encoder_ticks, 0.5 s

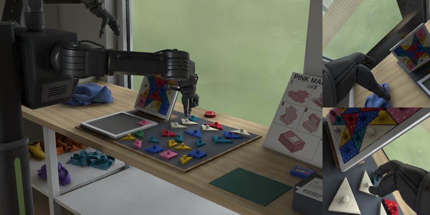R joints 85 36 -107 76 80 -33 18, 639 -156 59, 0 0 -100, 87 50 0, 22, tips 13 22 104, 20 57 105, 6 56 105, -8 34 55, -18 32 50. L joints 140 50 -121 108 92 -68 56, 529 209 364, 0 0 -100, -100 0 0, 81, tips 13 10 103, 18 -89 104, 3 -90 105, -11 -90 102, -24 -88 86. Torso joints 667. Base. Camera -680 -1322 624, 68 68 -29, 71 -71 0
3021,2462,826,2917,2959,1668,2249,22,13,22,104,20,57,105,6,56,105,-8,34,55,-18,32,50,3638,2614,677,3277,3090,1277,2683,81,13,10,103,18,-89,104,3,-90,105,-11,-90,102,-24,-88,86,667,0,0,2048

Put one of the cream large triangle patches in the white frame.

2999,2453,825,2901,2943,1685,2254,22,12,22,104,20,56,105,6,55,105,-8,34,55,-18,32,50,3637,2614,677,3276,3090,1277,2682,81,13,10,103,18,-89,104,3,-90,105,-11,-90,102,-24,-88,86,667,0,0,2048
